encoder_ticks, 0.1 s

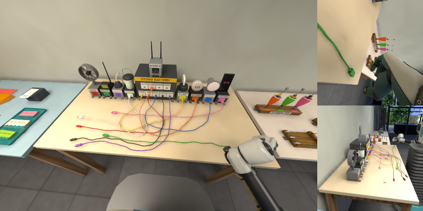R joints -17 38 131 -21 -96 17, 300 -475 68, -25 -69 -68, 94 -34 0, 12, tips 17 28 107, 17 66 108, 6 43 74, -10 40 66, -21 39 59. Torso joints 333. Base. Camera 93 2 583, 68 6 -74, 8 -100 -1
1857,2476,3534,1805,959,2242,12,17,28,107,17,66,108,6,43,74,-10,40,66,-21,39,59,333,0,0,2048

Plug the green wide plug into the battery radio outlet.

1847,2460,3513,1790,987,2248,13,17,27,107,17,66,108,6,44,74,-10,40,66,-21,39,59,333,0,0,2048
